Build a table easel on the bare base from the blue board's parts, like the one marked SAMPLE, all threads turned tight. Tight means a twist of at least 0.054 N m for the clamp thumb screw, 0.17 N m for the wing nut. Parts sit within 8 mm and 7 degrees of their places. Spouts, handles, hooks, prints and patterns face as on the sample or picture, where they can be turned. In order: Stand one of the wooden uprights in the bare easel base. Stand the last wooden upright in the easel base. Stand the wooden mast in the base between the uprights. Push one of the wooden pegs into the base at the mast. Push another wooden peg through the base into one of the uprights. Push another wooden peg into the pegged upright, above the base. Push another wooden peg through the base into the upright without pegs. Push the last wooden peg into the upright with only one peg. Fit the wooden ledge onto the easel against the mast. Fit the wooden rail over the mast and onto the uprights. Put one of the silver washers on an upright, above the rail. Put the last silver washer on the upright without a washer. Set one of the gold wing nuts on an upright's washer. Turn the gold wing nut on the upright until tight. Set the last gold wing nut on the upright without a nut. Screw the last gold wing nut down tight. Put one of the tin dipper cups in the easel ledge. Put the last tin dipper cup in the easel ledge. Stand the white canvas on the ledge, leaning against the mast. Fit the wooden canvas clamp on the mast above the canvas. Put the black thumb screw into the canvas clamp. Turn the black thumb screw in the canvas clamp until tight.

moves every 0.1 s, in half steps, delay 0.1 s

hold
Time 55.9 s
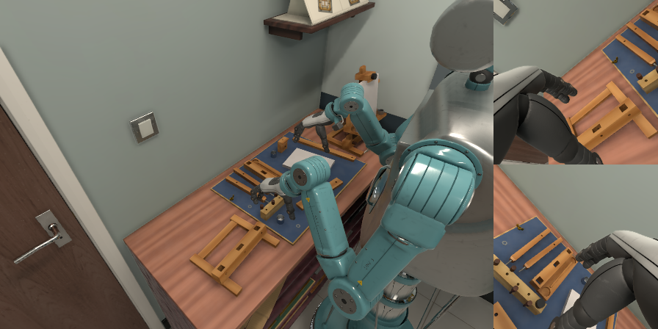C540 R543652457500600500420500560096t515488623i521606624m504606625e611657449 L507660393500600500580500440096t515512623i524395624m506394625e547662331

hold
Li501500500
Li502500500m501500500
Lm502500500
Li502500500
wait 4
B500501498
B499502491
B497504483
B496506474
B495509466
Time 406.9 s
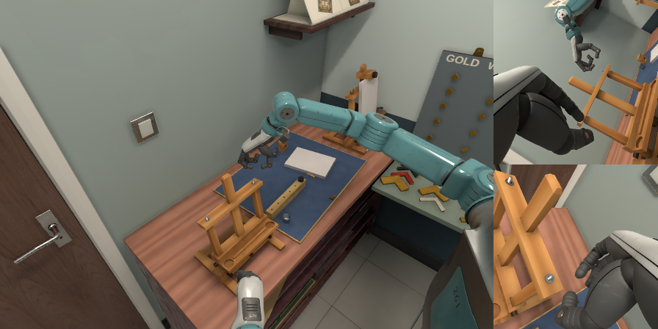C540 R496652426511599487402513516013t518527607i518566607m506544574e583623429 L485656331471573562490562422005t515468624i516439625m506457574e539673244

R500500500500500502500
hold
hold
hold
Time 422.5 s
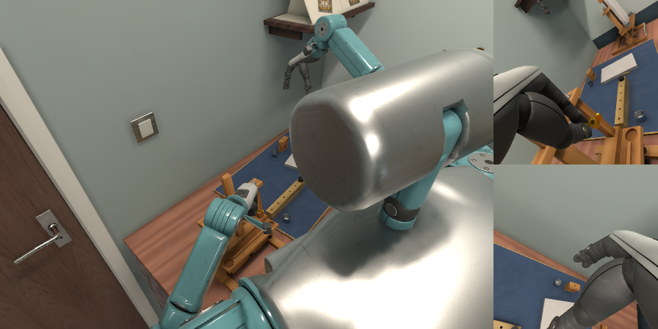C540 R532611482497599484443511581096t515491624i523600626m506605625e582591415 L492656388515594530486532406000t516462624i517450625m506455563e448656298

R505434452513496509500t500510499m500488500 L446460467495502516500
R494452436517496515500t500510500i501494499m500488500 L432464474489502513500
R480488427521494519500t500513500i501489500m500488500 L423476489482500507500
R469526422521492523500t500513500i500487500m500488500 L416492509476500497500
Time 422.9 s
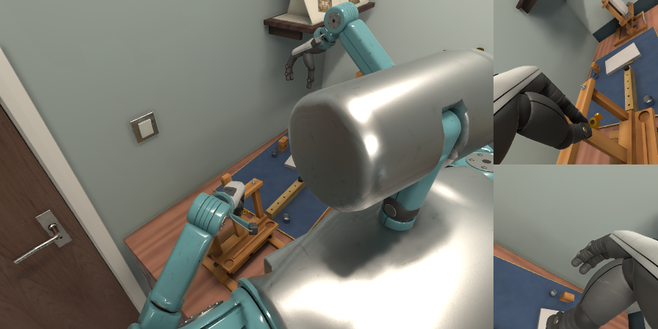C540 R532600472491599494441499581070t515506624i523592625m506590625e591596415 L480649383506596527482527406000t516462624i517450625m506455563e439650297

R461548418524490527500t500511500i500488500m500488500 L415504521469498490500
R457560416524488529500t500509500i500488500m500488500 L417512525467498488500
R455560415524488529500t500501500i500495500m500496500 L425510524471498490500
R455560415524490529500t500502499m500498499 L443508517479498491500
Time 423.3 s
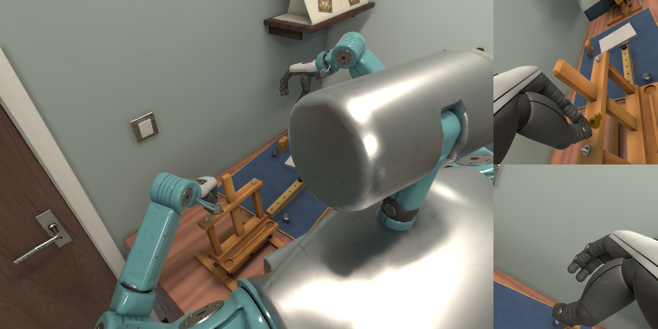C540 R524608456473596511438474574041t515520624i524576625m506575625e604614410 L463650385510599506483508402000t516462624i517449625m506455563e431642301

R455560415526490529500t500499500i500498500m500498500 L465504510486498495500
R455562415526488529500t500503500i500495500m500495500 L484502505
R457560414526488529500t500503500 L496500502
R457560416524490527500t500504500i500496500
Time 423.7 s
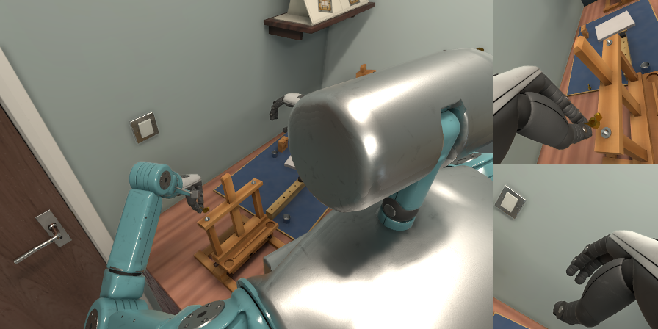C540 R513621439453584526441448562036t515521624i524572625m506571625e612631400 L454651387515599495484497401000t516462624i517449625m506455563e430637305

R455560417524490527500i500499500 Lt501488496i501504498
R455562419526490529500t500501500i500499500
R455562419528490528500t500501500i500499500m500499500
R457562418528490526500t500506499i500496499m500497499
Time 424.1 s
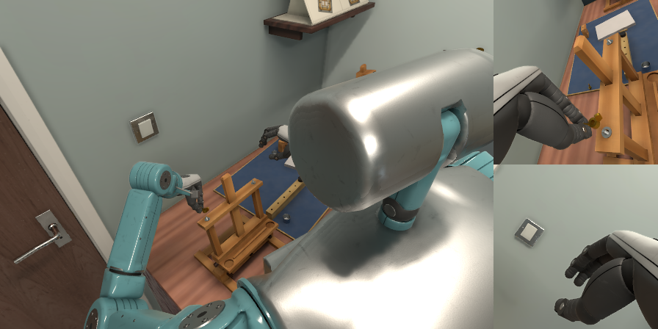C540 R503633421435567536450427546029t516524624i524569625m506568625e611650382 L454651387514599495484497401000t515462624i517449625m506455563e430638305

R455562419526490527500t500501500i500501500m501500500
R453564421524492525500i500501500
R451564423519494521500
R448564427513496513500m500501500
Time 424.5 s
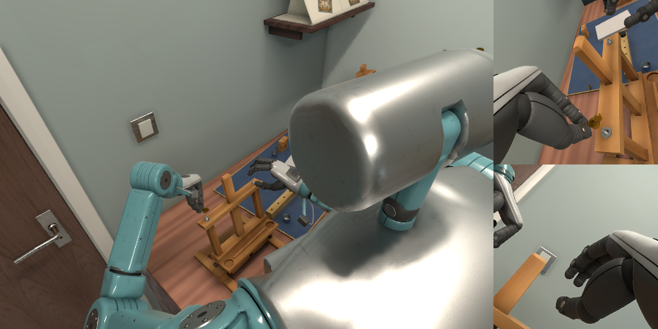C540 R493645405422546542463411528026t516527624i524568625m507567625e604665353 L454651387514599495484497401000t515462624i517449625m506455563e430638305

R448560435506496508500
R459544454
R474528471
R487514487500500500500
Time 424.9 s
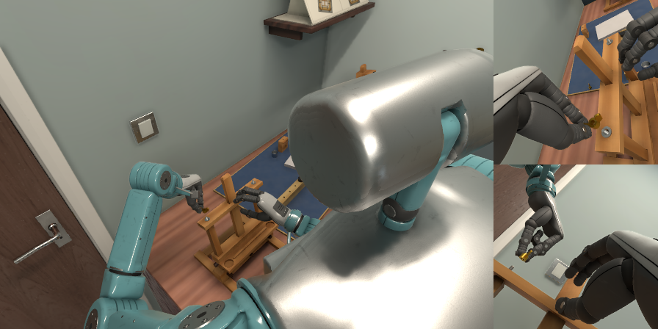C540 R482657391418538542469407522028t515526624i524568625m507568625e592667331 L454651387514599495484497401000t515462624i517449625m506455563e430638305

hold
hold
hold
hold
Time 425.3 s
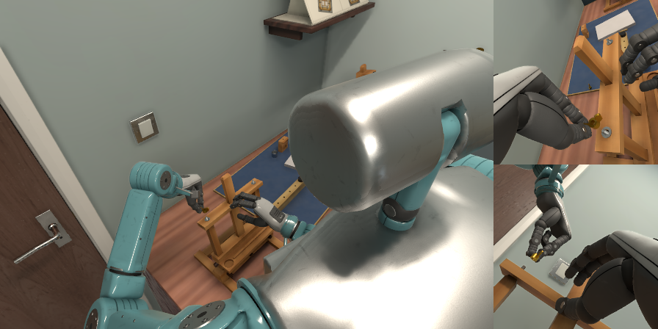C540 R481659389418538543469407522028t515526624i524568625m507568625e590667329 L454651387514599495484498401000t515462624i517449625m506455563e430638305

Re506500508
hold
Re509502515
hold
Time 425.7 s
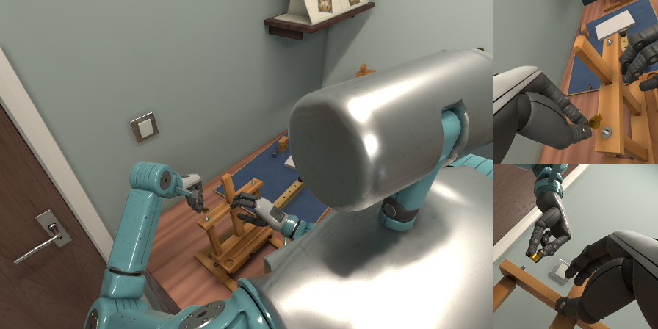C540 R481658389418538542469407522028t515526624i524568625m507568625e591667330 L454651387514599495484498401000t515462624i517449625m506455563e430637305

Re509502515
hold
Re509500517
hold
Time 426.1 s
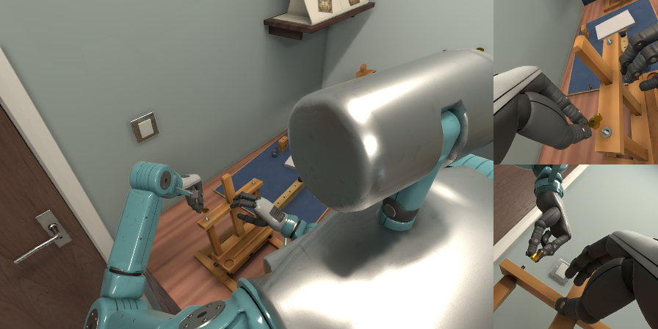C540 R481659389418538542469408522028t515526624i524568625m507568625e592667333 L454651387514599495484497401000t515462624i517449625m506455563e430638305

Re509500517
hold
Re509500519
Re512500525
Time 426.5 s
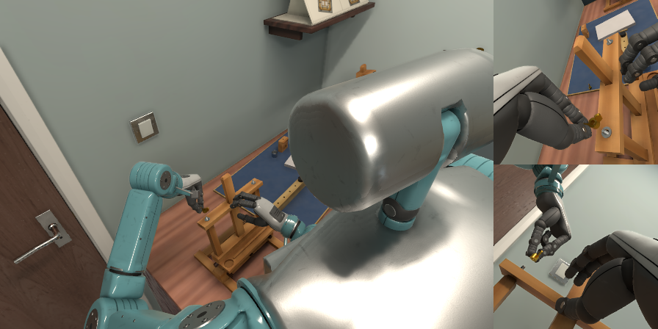C540 R481659389418538542469407522028t515526624i524568625m507568625e594667336 L454651387514599495484498401000t515462624i517449625m506455563e430638305

Re512500527
Re512498529
Re514496537 Lt503488496
Re515494547
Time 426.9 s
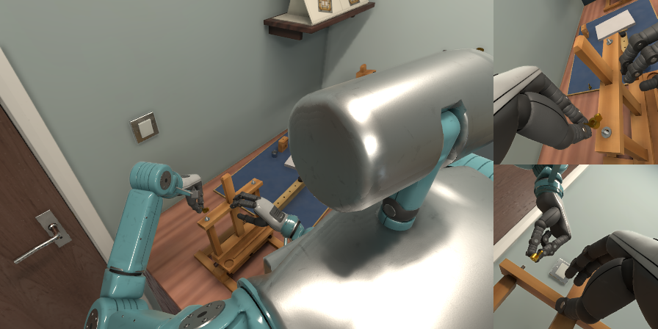C540 R481658389418538542469407522028t515526624i524568625m507568625e596667342 L454651387514599495484497401000t515462624i517449625m506455563e430638305

R498502502e511494543
R492504504
R482508507
R469510512
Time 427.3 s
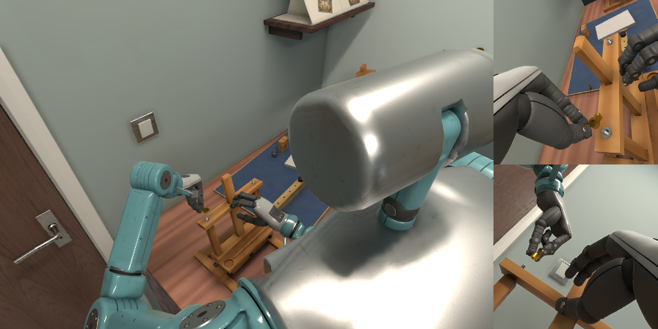C540 R480659390418538542469408522028t515526624i524568625m507568625e598666350 L454651387514599495484497401000t516462624i517449625m506455563e430638305

R465514516
R467512516
R477510511
R485506509
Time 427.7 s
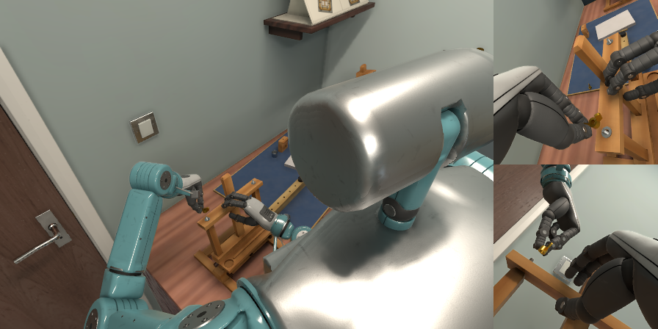C540 R474662393418538542469407522028t515526624i524568625m507568625e592666354 L454651387514599495484497401000t516462624i517449625m506455563e430638305

R492506504
R496502502
hold
hold
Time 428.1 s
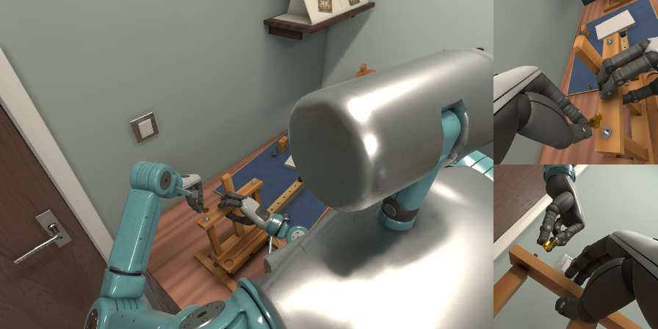C540 R471663394418538542469407522028t515526624i524568625m507568625e589666356 L454651387514599495484497401000t516462624i517449625m506455563e430638305

hold
Rt500504500i500496500m500495500
hold
Rt500504500i500496500
Rt500504500i500495500m500495500
Rm500495500
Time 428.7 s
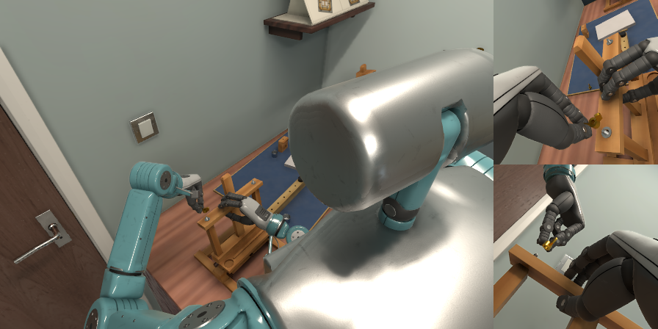C540 R471663394418538542469407522020t516529624i524565625m507564625e589666356 L454651387514599495484497401000t516462624i517449625m506455563e430638305

Rt499503500i500495500m500495500
Rt499504500i500495500m500495500
Ri500495500m499500500
Rt500504499i499498499m500497499
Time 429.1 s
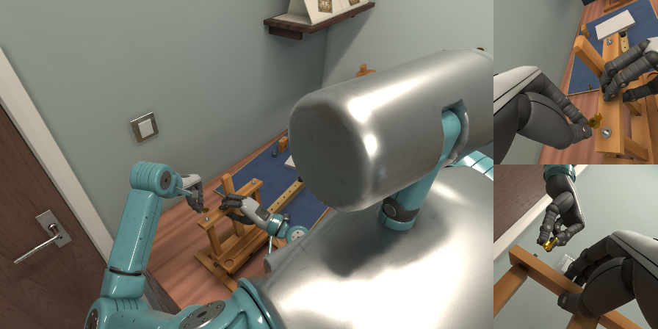C540 R471662394418538542469407522013t515532624i524560625m507559626e589666356 L454651387514599495484498401000t516462624i517449625m506455563e430638305

Rt502517494i498493497m499492496
Rt503528488i497487494m499486493
Rt504531485i497484493m499484491
Rt504530486i497483493m499483491
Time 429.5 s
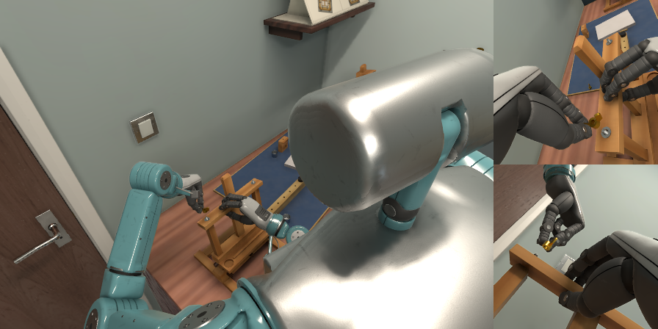C540 R471662394418538542469407522009t515535624i523559625m506559625e589666356 L454651387514599495484497401000t516462624i517449625m506455563e430638305

hold
Rm498484492
hold
hold
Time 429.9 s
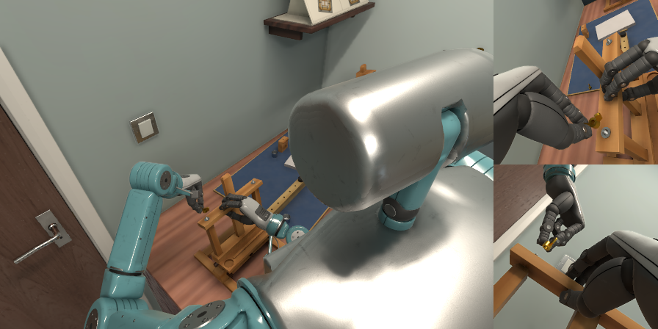C540 R471662394418538542469407522008t515536624i523559625m506558625e589666356 L454651387514599495484498401000t516462624i517449625m506455563e430638305

hold
R500504500
R500508500
R498512500
